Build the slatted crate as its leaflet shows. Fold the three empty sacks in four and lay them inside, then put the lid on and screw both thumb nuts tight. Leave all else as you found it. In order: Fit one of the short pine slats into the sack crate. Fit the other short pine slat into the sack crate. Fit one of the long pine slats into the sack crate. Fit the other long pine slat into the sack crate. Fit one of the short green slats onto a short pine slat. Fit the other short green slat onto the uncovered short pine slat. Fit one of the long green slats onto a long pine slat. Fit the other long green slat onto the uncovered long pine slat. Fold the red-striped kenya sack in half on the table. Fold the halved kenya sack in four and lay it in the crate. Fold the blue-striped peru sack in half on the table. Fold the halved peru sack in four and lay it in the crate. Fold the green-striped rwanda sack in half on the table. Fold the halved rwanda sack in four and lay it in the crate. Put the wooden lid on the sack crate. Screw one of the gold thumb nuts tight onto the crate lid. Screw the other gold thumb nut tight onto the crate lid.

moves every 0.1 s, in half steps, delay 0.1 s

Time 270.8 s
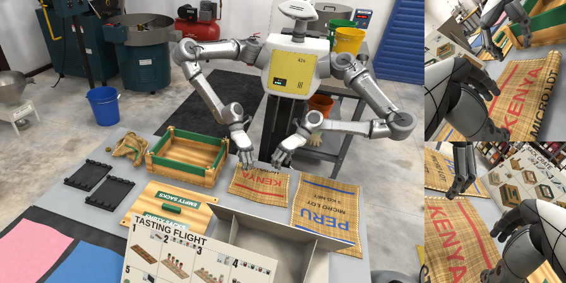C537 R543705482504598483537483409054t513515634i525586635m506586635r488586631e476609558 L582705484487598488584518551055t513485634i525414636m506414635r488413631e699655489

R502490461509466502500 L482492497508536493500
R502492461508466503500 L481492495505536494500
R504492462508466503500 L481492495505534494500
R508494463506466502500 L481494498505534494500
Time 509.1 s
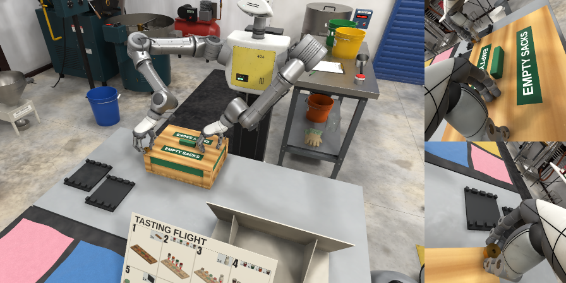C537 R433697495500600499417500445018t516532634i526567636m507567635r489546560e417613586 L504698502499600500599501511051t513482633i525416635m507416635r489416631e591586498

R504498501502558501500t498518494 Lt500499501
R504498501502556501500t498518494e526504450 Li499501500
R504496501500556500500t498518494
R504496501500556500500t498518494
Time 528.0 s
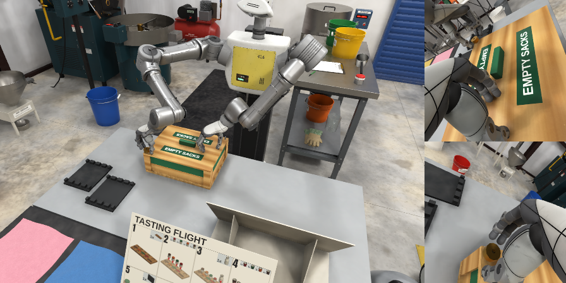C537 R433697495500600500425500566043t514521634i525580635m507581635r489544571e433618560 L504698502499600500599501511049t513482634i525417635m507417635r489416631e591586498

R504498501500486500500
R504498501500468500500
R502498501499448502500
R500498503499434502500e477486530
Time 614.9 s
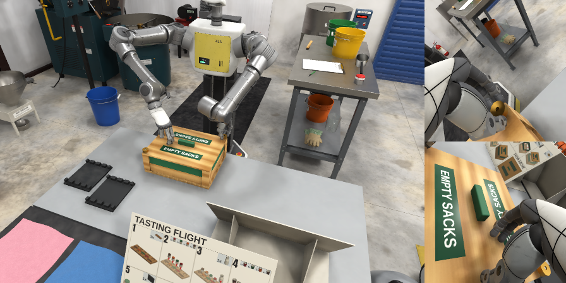C537 R452698517500600499552499415055t513515634i526586635m507587635r489543571e391610613 L521697523501600501444501417020t516467633i526431635m507432634r489453560e558603557

L501504508498502499500
Lt500501500i500499500m500499500
L501504508500500500500i500499500m500499500
L501504508499500502500t499504500i500496500m500496500
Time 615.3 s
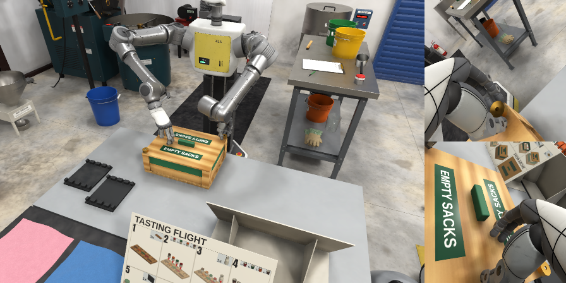C537 R452698517500600499552499415055t513515634i526586635m507587635r489543571e391610613 L521697523501600500443500418023t515469634i526429635m507431635r489453560e559603557

Lt499508500i500493500m500490500r500502504
Lt499509500i500492500m500489500r500501505
Lm500493501r500501506
Lr500501506
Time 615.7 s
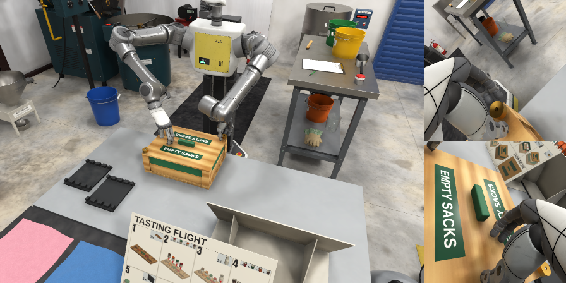C537 R452698517500600499552499415055t513515634i526586635m507587635r489543571e391610613 L521697523500600499443499418040t514477634i526421635m507421635r489454564e560603557

Lr500501505
Lr500502504
L501502508
L501502511
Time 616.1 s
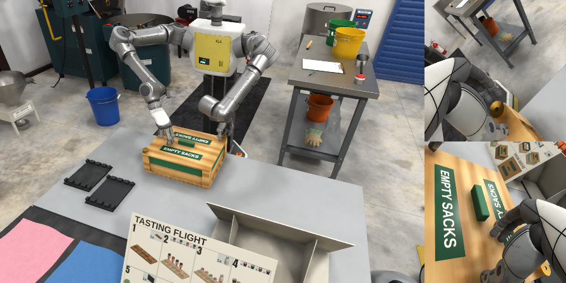C537 R452698517500600499552499415055t513515634i526586635m507587635r489543571e391610613 L521697523500600499443499418043t514479634i526420635m507420635r489456570e560602557

hold
hold
hold
L499504507501486498500
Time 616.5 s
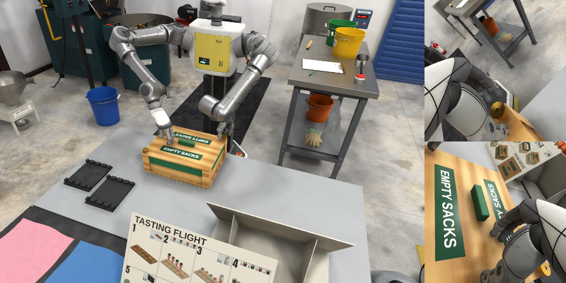C537 R452698517500600499552499415055t513515634i526586635m507587635r489543571e391610613 L521697523500600499443499418043t514479634i526420635m507420635r489457571e560602557

L501504508501468498500
L501504511503450500500
L502504514503436500500e510560490
L501506516503430500500
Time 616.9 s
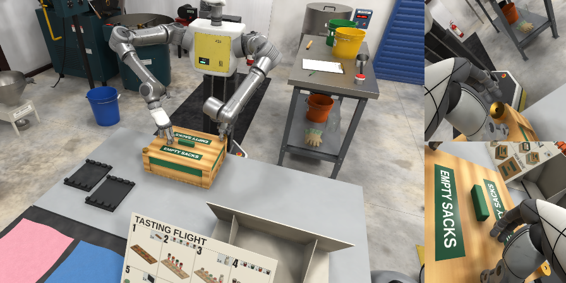C537 R452698517501600499552499415055t513515634i526586635m507587635r489543571e391610613 L521697523500600500468500405043t514479634i526420635m507420635r489457571e563604556

L499504514501428498500
L500504513501426498500
L501502511502426501500
L501502508500426503500
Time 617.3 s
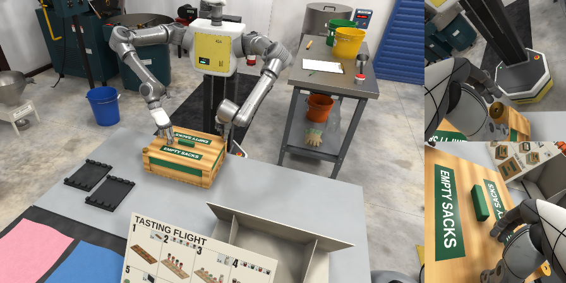C537 R452698517500600499553499415055t513515634i526586635m507587635r489543571e390610613 L521697523501600500522499402043t514479634i526420635m507420635r489457571e574605557

L499502507500426500500
L499502507500426500500
L499500504499426502500e536522505
L500502503499426502500
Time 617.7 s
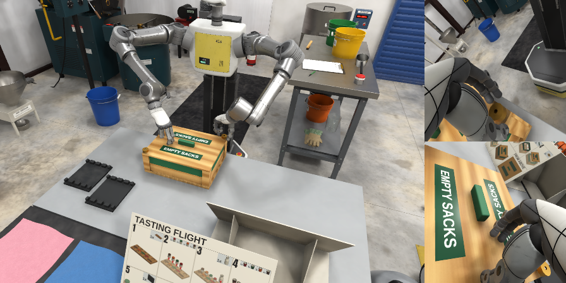C537 R452698517500600499553499415055t513515634i526586635m507587635r489543571e390610613 L521697524501600500569500427043t514479634i526420635m507420635r489457571e588604560

L500502503500426500500
L499500504500426500500
L499500504499426502500
L498500503499424502500
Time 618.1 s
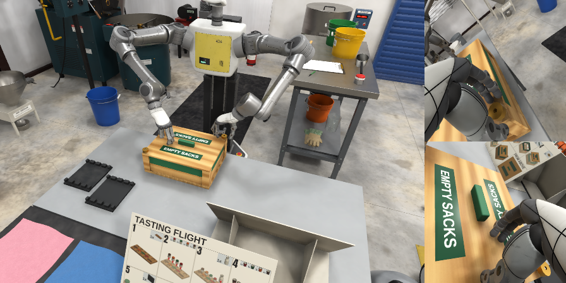C537 R452698517500600499553499415055t513515634i526586635m507587635r489543571e390611613 L521697524500600500596500473043t514479634i526420635m507420635r489457571e599600565

L498500503498426499500
L498500503498426499500
Rt500501500 L496500505498426499500
L496500505498426499500
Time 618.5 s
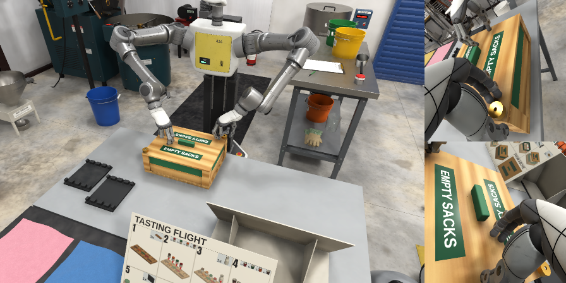C537 R452698517500600499553499415055t513515634i526586635m507587635r489543571e390611613 L522697523500600500596500527043t514479634i526420635m507420635r489457571e604593570

L495500506498426499500
L494500505497428500500e453492482
L495500504498428499500e460508479
L498502503498426499500e470524477
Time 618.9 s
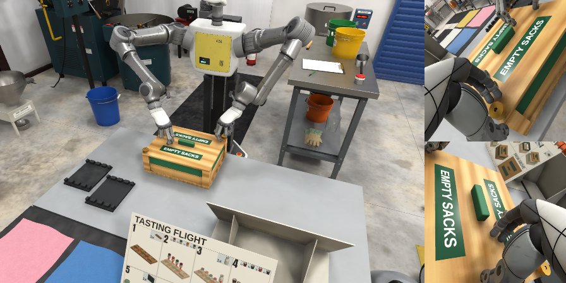C537 R452698518501600499552499415055t513515634i526586635m507587635r489543571e390611613 L521697523499600500569501573043t514479634i526420635m507420635r489457571e596582571

L498502506498426499500e475538473
L498502506498426499500e476548469
L498504506500426497500e476558466
L497504508500426497500e473566464
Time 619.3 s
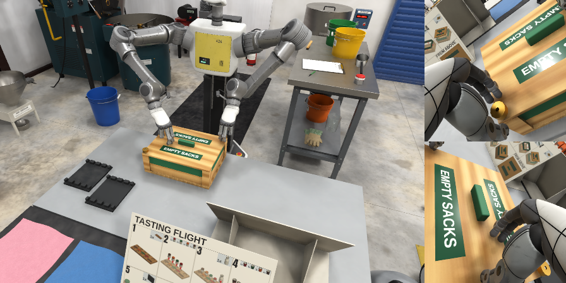C537 R452698517500600499552499415055t513515634i526586635m507587635r489543571e391611613 L522697523499600500521501598043t514479634i526420635m507420635r489457571e593584568

L494504508501426498500e470568464
L495502506500426500500
L495504506501426498500
L494502508500426497500
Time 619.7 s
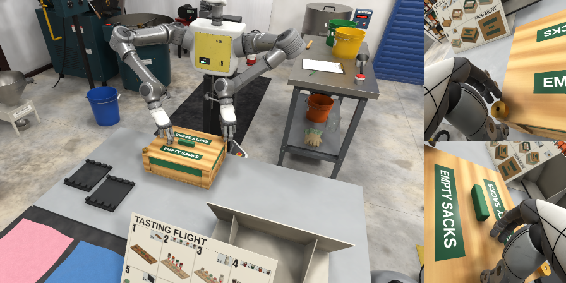C537 R452698517500600499552499415055t513515634i526586635m507587635r489543571e391610613 L522697523499600500468500595043t514479634i526420635m507420635r489457571e587593563

L492502507500426497500e430524479
L494502505501426498500e433526481
L494500505500428500500e444528484
L494500508500440500500
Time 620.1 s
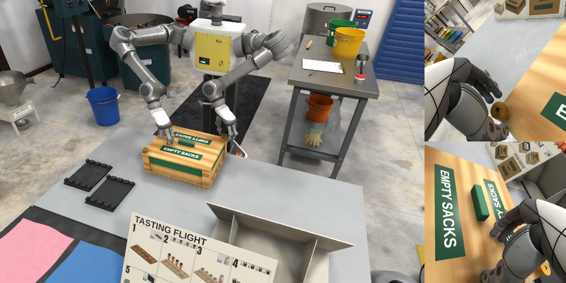C537 R452698517500600499552499415055t513515634i526586635m507587635r489543571e391610613 L522697523500600499424500565043t514479634i526420635m507420635r489457571e574593560

L494500508501456498500
L494502505503476500500
L496502505
hold
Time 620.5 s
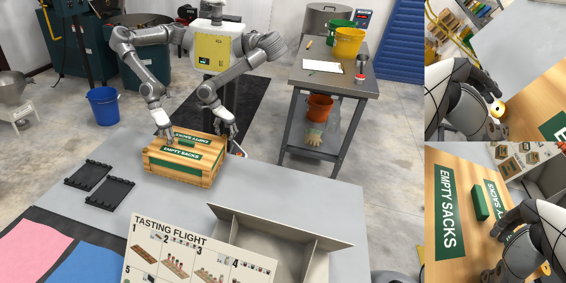C537 R452698517500600499552499415055t513515634i526586635m507587635r489543571e391610613 L521697523500600500409500542043t514479634i526420635m507420635r489457571e568595559

Rt500500501
Rt500500501
Rt500501500
Rt500500499 L494500501
hold
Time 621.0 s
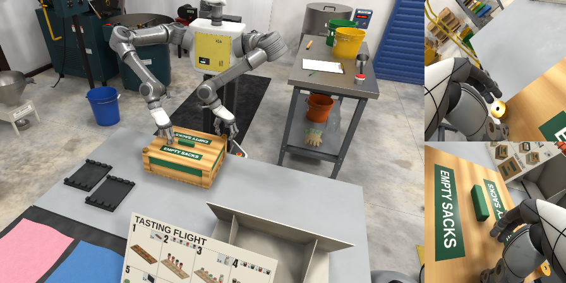C537 R452698517500600499552499415055t513515634i526586635m507587635r489543571e391610613 L522697523500600500409500542043t514479634i526420635m507420635r489457571e568595559

hold
hold
Lt500497500i500504500m500504500
Lt501494501i500507500m500507500
Lt501491501i500510500m500510500
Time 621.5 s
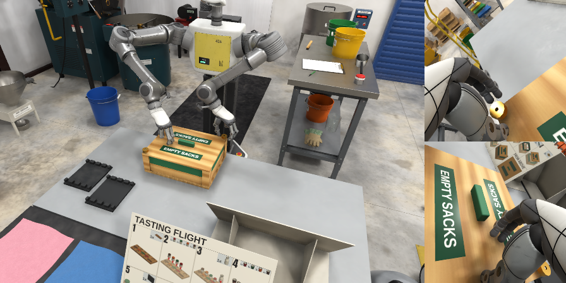C537 R452698517501600499552499415055t513515634i526586635m507587635r489543571e390611613 L521697523500600500409500542042t514478634i526421635m507420636r489457571e568595559

Lt502490500i500510500m500511500
Lt501495500i500505500m500506500
Rt500501501 Lt500500499m500501500
Lt500494498i499502499m500502498
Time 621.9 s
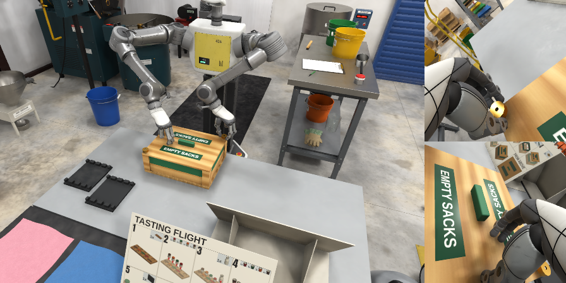C537 R452698517501600499552499415055t513515634i526586635m507587635r489543571e391611613 L521697523500600500409500542022t515470635i526431636m507432636r489457571e568595559

Lt501487496i499506498m500505497r500500497
Lt502482495i498508498m499508497
Lt501483495r500500497
Lt501482495i498508497r500500497
Lt501482495i499510497m500507497r500500497
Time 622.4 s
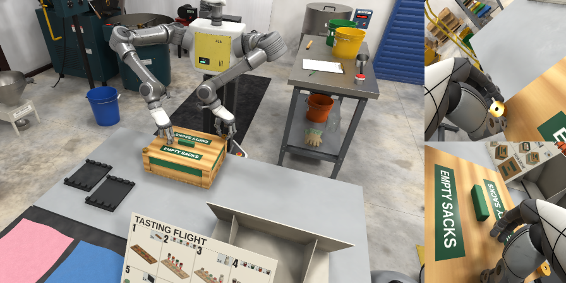C537 R452698517500600499552499415055t513515634i526586635m507587635r489543571e391610613 L521697523500600500409500542020t516468634i526432635m507433635r489457568e568595559

Lt501481495r500500497
Lt501481494m500508497r500499497
Lt501481494r500499497
L496500502500506500500t501481494r500499497
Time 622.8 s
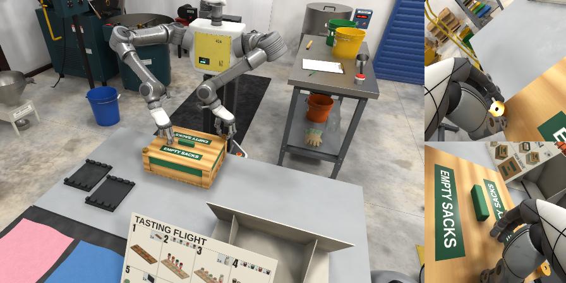C537 R452698517500600499552499415055t513515634i526586635m507587635r489543571e391610613 L521697523500600500409500542019t516468634i526432635m507433635r489457564e568595559

L496500502500516500500t501481494r500499498
Rt500500499 L498500503500530500500t501481494
L496500505498544499500t501481494r500498499
L496500505498552499500t501481494e531516499
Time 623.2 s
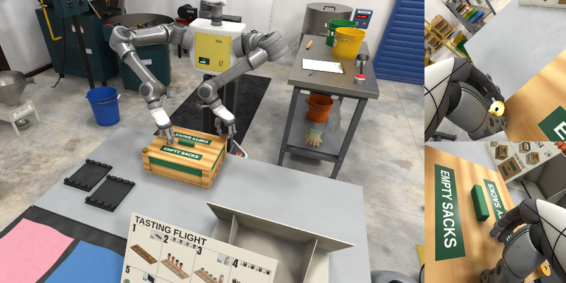C537 R452698517500600499552499415055t513515634i526586635m507587635r489543571e391610613 L521697523500600500415500552019t516468634i526432635m506434635r489455561e570594559

L496500505500556500500t501481494
L496500505500556500500t500481494
L498500503500556500500t500481494e544518501
L496500505500556500500t500481494
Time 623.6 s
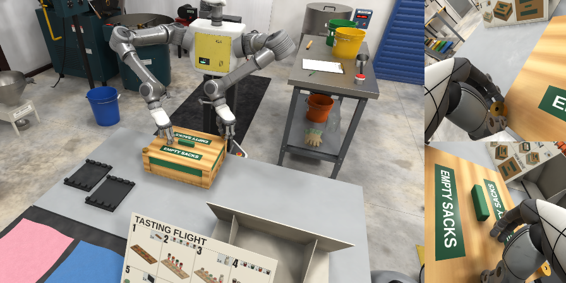C537 R452698517500600499553499415055t513515633i526586635m507586635r489543571e390611613 L521697523501600499442501581019t516468634i526432635m506433635r489454560e577594560

L496500505502554501500t500481494
Rt500500501 L496500505502554501500t500481494e551522506
L496500505499556502500t500482495
Rt500501501 L496500505499556502500t500482495
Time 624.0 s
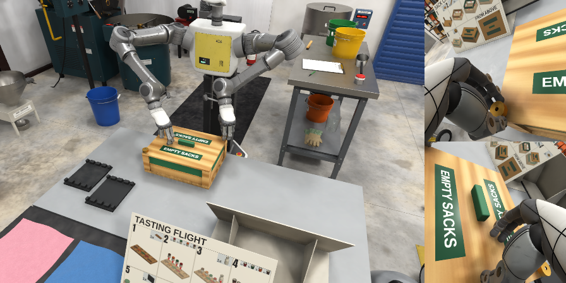C537 R452698517500600499553499415056t513514634i526586635m507586635r489543571e390611613 L521697523501600500478500598019t516468634i526432635m506433635r489454560e587593563

L496502505500554500500t500481494e561540509
L496500505500554500500t500482494
L496500505502556501500t500482494
L496502505502556501500t500482494
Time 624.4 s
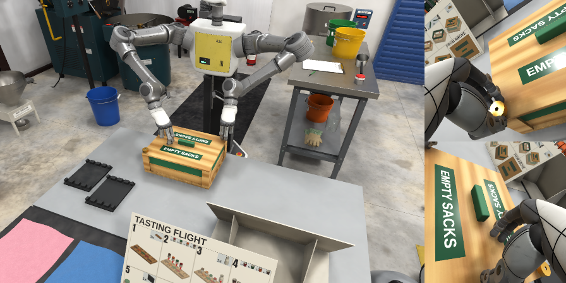C537 R452698517500600499553499415055t513515634i526586635m507587635r489543571e390611613 L521697523501600499519501598019t516467634i526432635m506433635r489454560e600597566

L496500505500554500500t499482494
L496500505500554500500t499482494
L496500505502556501500t499482495e500500500
L496500505502556501500t499482494
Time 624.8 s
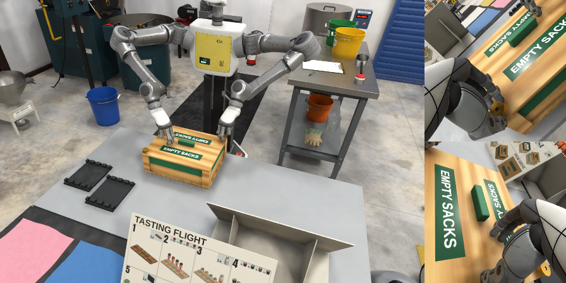C537 R452698517500600499553499415055t513515634i526586635m507587635r489543571e390611613 L521697523500600499556500583019t516468634i526432635m506433635r489454560e607597570

L495502506500554500500t499481494m500507497
L495502506500554500500t499481494
Rt500501499 L495502506501556498500t499481494
L496502505501556498500t499481494
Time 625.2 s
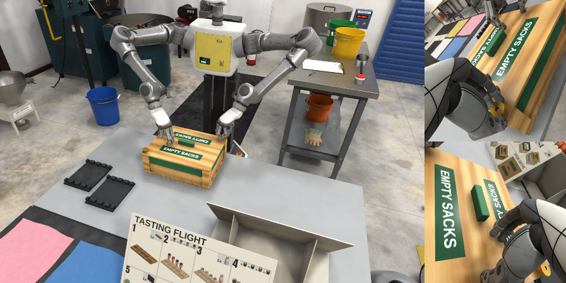C537 R452698517500600499553499415055t513515634i526586635m507587635r489543571e390610613 L521697523500600499584501554019t516468634i526432635m507434635r489454560e607593571

L498500506501554498500t499481494e424486471
L496500505501554498500t499481494
L498500506501554498500t499481494e437524464
L498500506503554500500t499481494
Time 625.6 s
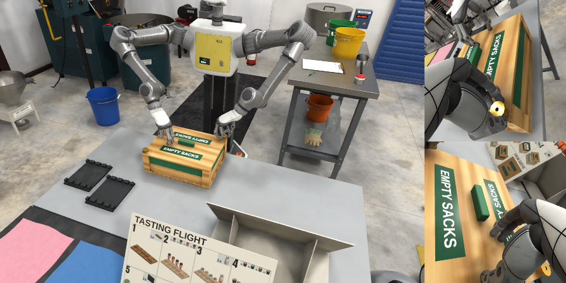C537 R452698517500600499553499415056t513515633i526586635m507587635r489543571e390611613 L521697523500600499599500516019t516468634i526433635m507434635r489454560e597585570

L498500506501554498500t499481494e455554460
L498500506501556498500t499481494e462568461
Rt500502501 L499500504501556498500t499480494e465578460
Rm499501500 L499500504501554498500t499481494e463582459
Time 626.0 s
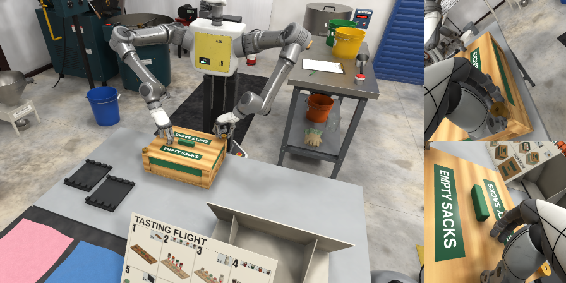C537 R452698517501600499553499415056t513514633i526586635m507586635r489543571e390611613 L521697523499600499597500475019t515468634i526433635m507434635r489454560e592588566

L499500504501554498500t498481494e461586459
Rt500502500 L499500504501554498500t498481494e457588461
L499500504501554498500t498481494e451590462
Rm501499500 L499500504501554498500t498481494e447590464
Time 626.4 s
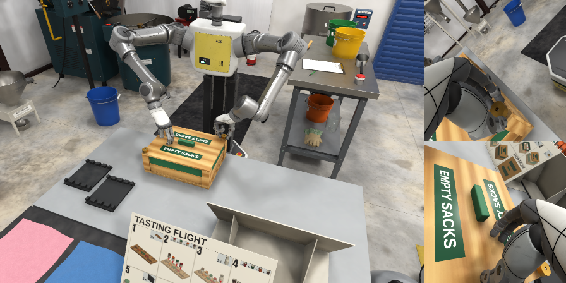C537 R452698517500600499552499415056t513515634i526586635m506587635r489543571e390610613 L521697523499600499579500439019t516468634i526433635m507434635r489454560e589597562

Rt500502500 L501500506501554498500t498481494e444588467
L501500506500554497500t498481494
L499502507501556496500t498481494
L499502512502556497500t498482494i498511496
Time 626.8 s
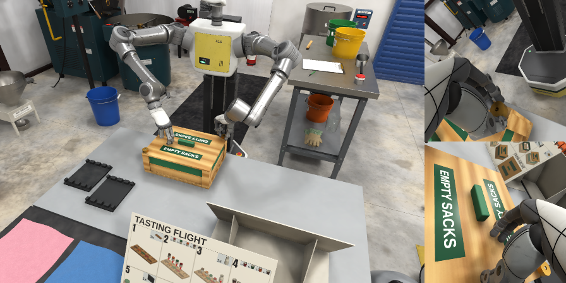C537 R452698517500600499552499415055t513515634i526586635m507586635r489543571e390610613 L521697523499600499549500413019t516467634i526432636m507433635r489454560e584605559

L499502514502556497500t498482494
L499502514501556498500t498482494
L499502514501558498500t497482494
L501502516502558497500t497482494
